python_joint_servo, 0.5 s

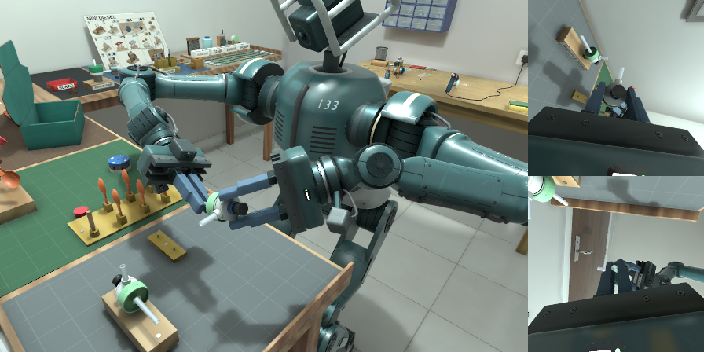R joints 97 35 -93 102 -49 21 121, 485 73 172, 18 94 -29, -93 7 -36, 7. L joints 100 72 -87 130 -115 29 116, 482 140 197, 71 -64 -29, 10 -32 94, 37. Torso joints 243. Base. Camera 755 437 489, -65 -57 -51, -67 74 3
right.servo_j([1.699, 0.613, -1.620, 1.785, -0.856, 0.364, 2.118])
right.gripper.move(0.007)
left.servo_j([1.738, 1.254, -1.525, 2.270, -2.003, 0.512, 2.027])
left.gripper.move(0.037)
torso.move(0.243)
base.move(0.000, 0.000, 0.000)

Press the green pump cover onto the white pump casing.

right.servo_j([1.703, 0.590, -1.617, 1.787, -0.858, 0.342, 2.122])
right.gripper.move(0.000)
left.servo_j([1.716, 1.219, -1.520, 2.275, -2.027, 0.505, 2.054])
left.gripper.move(0.000)
